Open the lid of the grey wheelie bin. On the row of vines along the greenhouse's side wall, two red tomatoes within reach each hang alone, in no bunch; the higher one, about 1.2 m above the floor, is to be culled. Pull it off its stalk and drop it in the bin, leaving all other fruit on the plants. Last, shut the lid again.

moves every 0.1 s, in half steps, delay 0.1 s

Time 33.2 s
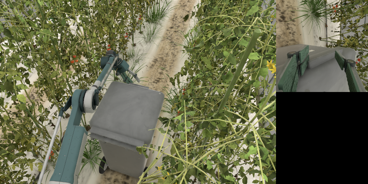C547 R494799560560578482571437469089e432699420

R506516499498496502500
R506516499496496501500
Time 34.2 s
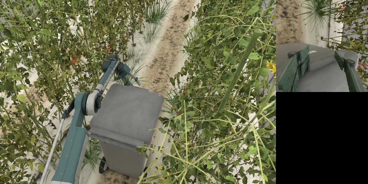C547 R496810560558579481575438476087e434707421

hold
hold
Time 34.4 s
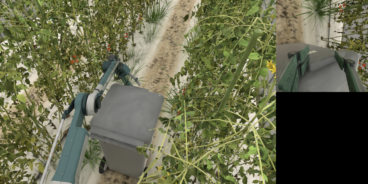C547 R496810560559579481575438475087e433706421

hold
hold
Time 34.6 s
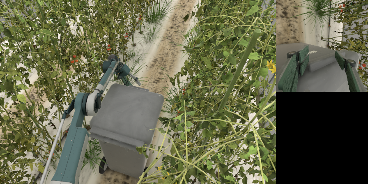C547 R496810560559579481575438475090e433706421

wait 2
R494494501
R487484504
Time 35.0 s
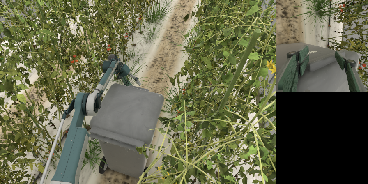C547 R496810560559579481575438475090e433706421

R476468508
R468454510500500500530
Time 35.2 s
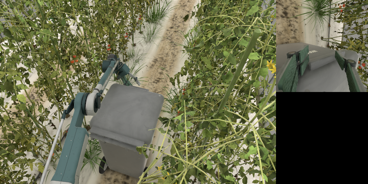C547 R494809560559579481575438475090e433706421

R464436508504498503500
R469426504509496504500
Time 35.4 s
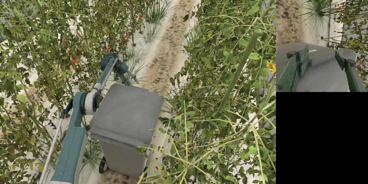C547 R491804561558579481575438475090e431704421

R482432497513494506500
R493446495517492509500
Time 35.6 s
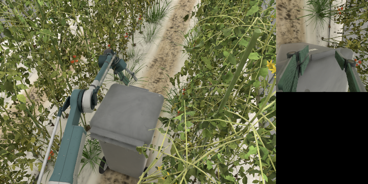C547 R487796562558580484576440475090e430695419

R502448490518490512500
R500444488520490512500
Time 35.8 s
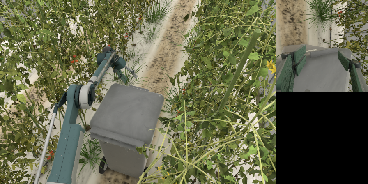C547 R486790561556583491578444473118e430682415

R503440484522490512500
R505442483522490512500
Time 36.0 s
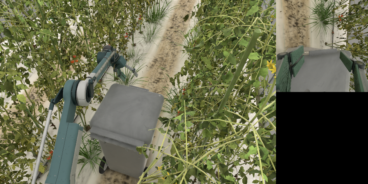C547 R486784560552585499582449473120e431669410

R507446483520492512500
R506460489515494509500
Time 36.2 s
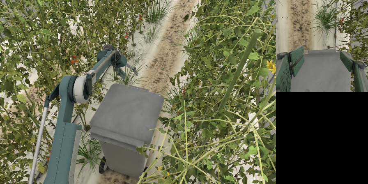C547 R487777558549587508585455472120e432657403

R505472493511494506500
R502486498
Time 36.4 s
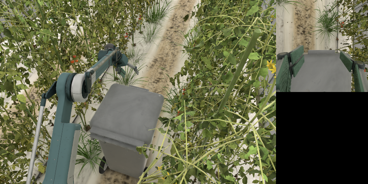C547 R488772557545588515587460471120e433649398

hold
R500502502
